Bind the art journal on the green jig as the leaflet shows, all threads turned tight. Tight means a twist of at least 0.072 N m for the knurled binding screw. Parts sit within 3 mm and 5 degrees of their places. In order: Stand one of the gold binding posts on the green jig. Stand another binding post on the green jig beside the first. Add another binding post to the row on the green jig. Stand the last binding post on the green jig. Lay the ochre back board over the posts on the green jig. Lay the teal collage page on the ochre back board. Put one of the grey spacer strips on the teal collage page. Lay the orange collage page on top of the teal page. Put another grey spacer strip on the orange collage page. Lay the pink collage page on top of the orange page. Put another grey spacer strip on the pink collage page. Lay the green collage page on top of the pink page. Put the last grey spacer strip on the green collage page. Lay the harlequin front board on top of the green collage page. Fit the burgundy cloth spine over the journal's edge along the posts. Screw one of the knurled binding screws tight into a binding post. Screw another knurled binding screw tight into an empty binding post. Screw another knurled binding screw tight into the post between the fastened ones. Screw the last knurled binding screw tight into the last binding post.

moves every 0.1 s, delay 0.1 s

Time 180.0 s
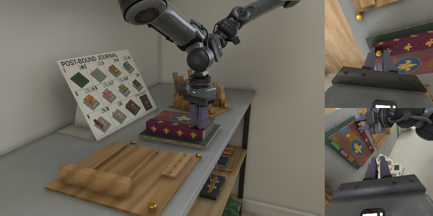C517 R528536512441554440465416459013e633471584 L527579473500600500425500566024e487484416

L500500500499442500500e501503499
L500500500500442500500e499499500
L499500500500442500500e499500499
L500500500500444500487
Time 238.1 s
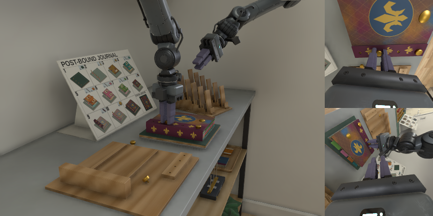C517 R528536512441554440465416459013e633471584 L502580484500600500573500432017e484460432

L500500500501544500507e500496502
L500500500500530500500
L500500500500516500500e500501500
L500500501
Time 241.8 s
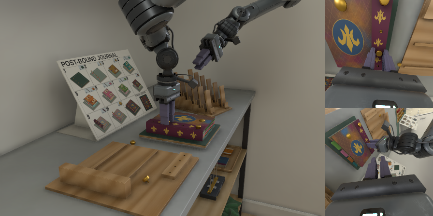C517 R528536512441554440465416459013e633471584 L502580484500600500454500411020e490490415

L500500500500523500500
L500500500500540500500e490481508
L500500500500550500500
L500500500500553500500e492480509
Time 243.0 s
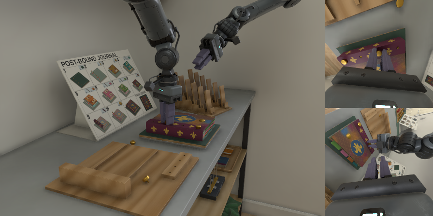C517 R528536512441554440465416459013e633471584 L501580484500600500445500583016e484473423

L500500500500554500500e499481513
L500499501500554500500
L500499501500553500500
L500499501500554500500e501495505
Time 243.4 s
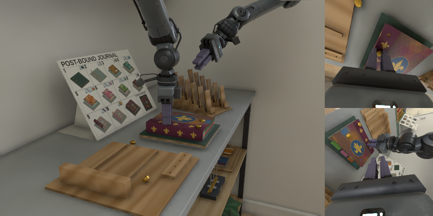C517 R528536512441554440465416459013e633471584 L501580483500600500524500597016e483465428

L500499501500555500500e500502499
L500499501500554500500e500500500
L500499501500554500500e500498501
L500500501500554500500e500500499
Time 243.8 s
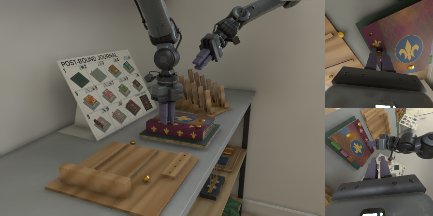C517 R528536512441554440465416459013e633471584 L501580484500600500593500538016e483463430

L501500500500554500500e500501498
L501500500500555500500e500499500
L500500500500555500500e499497499
L500500500500555500500e499499498
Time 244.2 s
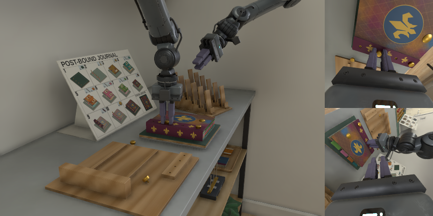C517 R528536512441554440465416459013e633471584 L502580484500600500590500457016e483463430

L500500500500553500500e500500500
L500500500500543500500e500501499
L500500500500531500500
L499500500500522500500
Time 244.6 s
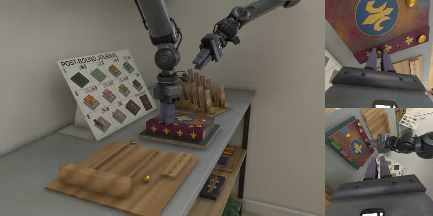C517 R528536512441554440465416459013e633471584 L502580484500600500550500414016e483464429

L499500500500515500500
L499500500500508500500
hold
hold
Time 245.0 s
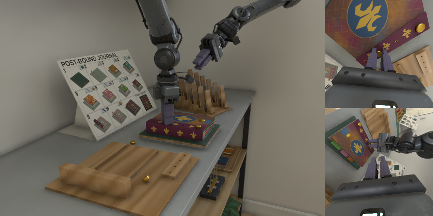C517 R528536512441554440465416459013e633471584 L502580484500600500533500406016e483462431

L500500500500500500515
hold
hold
hold
L500499500
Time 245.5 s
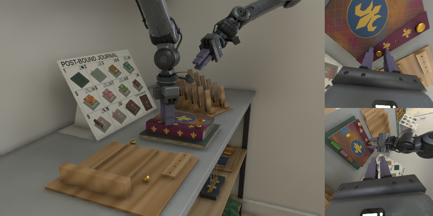C517 R528536512441554440465416459013e633471584 L502580484500600500533500406031e483462431

L500496500
L499494499500499500500
L493492495500494500500
L486491490500487500500
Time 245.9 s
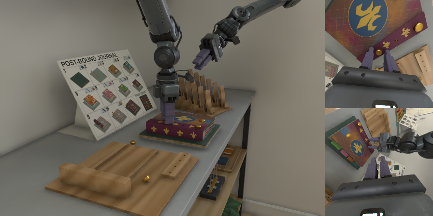C517 R528536512441554440465416459013e633471584 L501578483500600500535500406031e483461430

L475493481500479500500
L467497473500471500500
L460501469500464500500
L458504467500462500500
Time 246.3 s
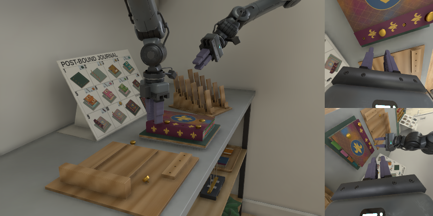C517 R528536512441554440465416459013e633471584 L489576474500600500567500425031e478459419

L461504469500465500500
L466504473500469500500
L476503481500478500500
L485502488500487500500
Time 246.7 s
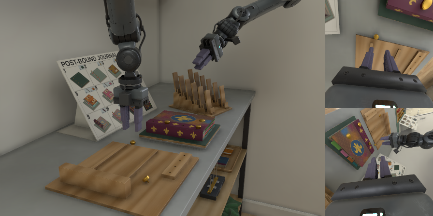C517 R528536512441554440465416459013e633471584 L473578461500600500595500468031e476462404

L493501495500494500500
hold
L500500500
hold
hold
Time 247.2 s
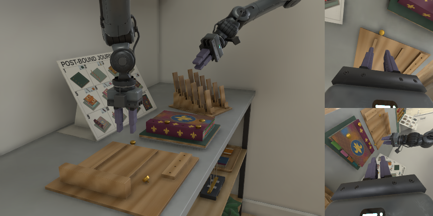C517 R528536512441554440465416459013e633471584 L470578459500600500597500476031e476462401

hold
hold
hold
L501500501
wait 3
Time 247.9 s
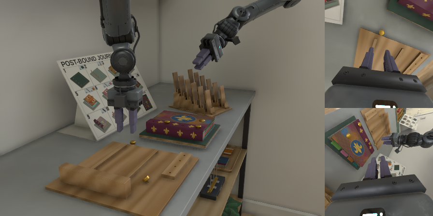C517 R528536512441554440465416459013e633471584 L470578459500600500597500476031e476462401

L501505505500497500500
L503512511500494500500
L506519519500492500500
L507523523500490500500
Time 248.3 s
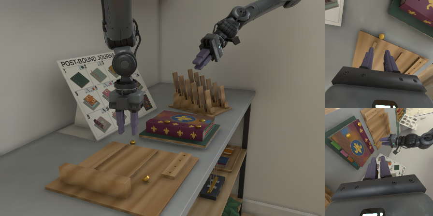C517 R528536512441554440465416459013e633471584 L471582462500600500598500482031e476465403

L506521520500491500500
L504515513500493501500
L502512506
L500511502500499500500
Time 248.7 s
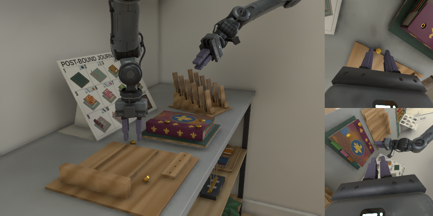C517 R528536512441554440465416459013e633471584 L474591470500600500600500494031e481474413

L500507501
hold
hold
L500500499500500500479
hold
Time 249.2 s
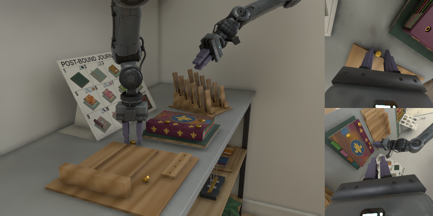C517 R528536512441554440465416459013e633471584 L474592470500600500600500494031e482475414

hold
hold
hold
hold
hold
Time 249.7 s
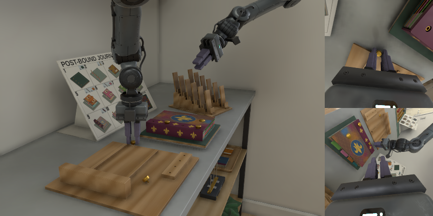C517 R528536512441554440465416459013e633471584 L474592470500600500600500494017e482475414

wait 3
L500496500
L500492500500499500500
L501486500500495500500
L504483501500490500500
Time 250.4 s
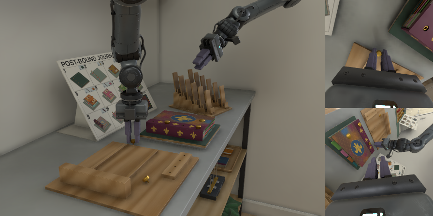C517 R528536512441554440465416459013e633471584 L474590470500600500600500496017e480473412

L509484502500480500500
L514486503500470500500
L518489503500462500500
L519491504500457500500
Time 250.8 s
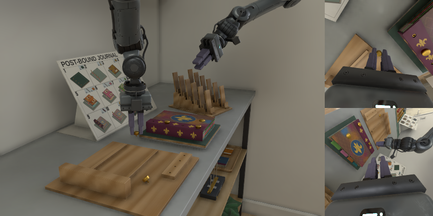C517 R528536512441554440465416459013e633471584 L477584471500600500597500525017e480473410

L519492504500455500500
L519492504500454500500
L520492503500454500500e504510498
L520492503500454500500e504510500
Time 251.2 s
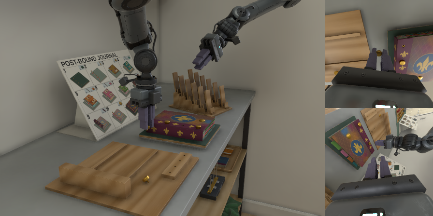C517 R528536512441554440465416459013e633471584 L486580472500600500559500580017e481478406

L519492504500454500500e504509501
L520493504500453499500e501500505
L520492504500454499500e498492509
L519491504500454500500e497489511
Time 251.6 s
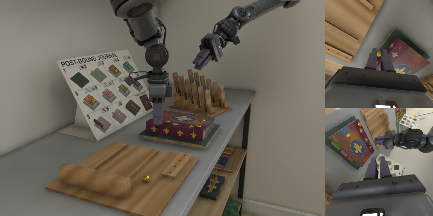C517 R528536512441554440465416459013e633471584 L495576474500600500492500600017e482480407

L520492504500454500500e498490512
L520492504500454500500e498489512
L520492504500454500500e499491512
L519492504500454499500e499490513
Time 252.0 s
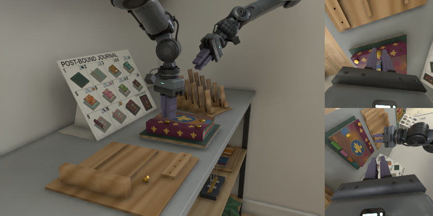C517 R528536512441554440465416459013e633471584 L504572476499600500429499571017e481476412

L519494503500456499500e500490514
L517496503500459500500e501492513
L513501503500468500500e502496511
L509506501500478499500e504504507
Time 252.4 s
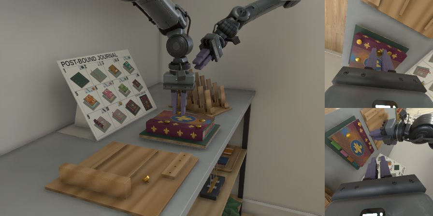C517 R528536512441554440465416459013e633471584 L512570477499600500401499511017e481472417

L505507501500488499500e503506502
L502507500500495500500
L500504500
hold
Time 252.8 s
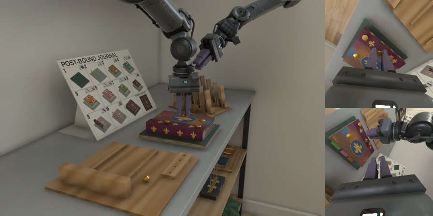C517 R528536512441554440465416459013e633471584 L514573478500600500401500489017e483474419

L500500500
hold
hold
L500506500
L500511500
